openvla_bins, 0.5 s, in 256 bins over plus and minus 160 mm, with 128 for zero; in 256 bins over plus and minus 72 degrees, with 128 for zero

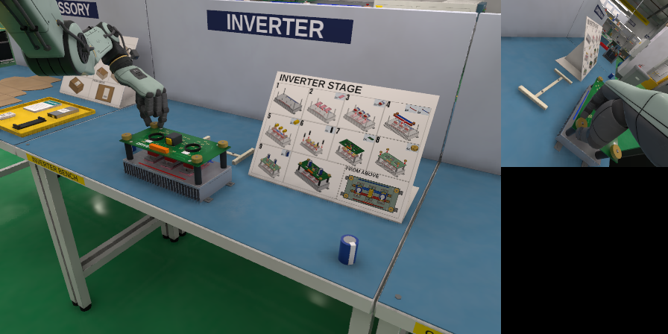R -280 -133 1101, 4 89 45, 88 18 -44, 10, tips 17 35 148, 22 74 150, 9 54 76, -14 52 67. Base. Camera 517, 0 -89 -46

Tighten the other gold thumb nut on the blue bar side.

128 128 128 128 128 128 41 129 121 128 127 135 128 128 128 131 128 127 131 128 128 128
